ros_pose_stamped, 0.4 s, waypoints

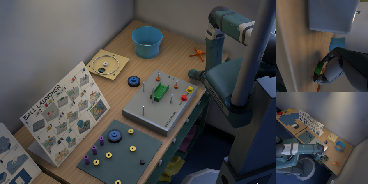R 528 -37 853, 57 -56 -60, 71 71 0, 28, tips 15 16 124, 15 75 125, 6 44 74. Base. Camera -683 785 2249, 63 -24 -74, -35 -94 0
pose: {position: {x: 0.5279, y: -0.0366, z: 0.8528}, orientation: {x: 0.343, y: 0.827, z: -0.169, w: 0.412}}
gripper: {position: 0.0282}
thumb: {thumb_x: 0.0151, thumb_y: 0.0160, thumb_z: 0.1244}
index: {index_x: 0.0150, index_y: 0.0749, index_z: 0.1253}
middle: {middle_x: 0.0065, middle_y: 0.0436, middle_z: 0.0737}
base: {forward: 0.0000, left: 0.0000, turn_left: 0.000}

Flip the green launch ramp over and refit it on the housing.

pose: {position: {x: 0.5288, y: -0.0369, z: 0.8681}, orientation: {x: 0.377, y: 0.839, z: -0.158, w: 0.359}}
gripper: {position: 0.0111}
thumb: {thumb_x: 0.0152, thumb_y: 0.0277, thumb_z: 0.1225}
index: {index_x: 0.0160, index_y: 0.0641, index_z: 0.1234}
middle: {middle_x: 0.0065, middle_y: 0.0437, middle_z: 0.0689}
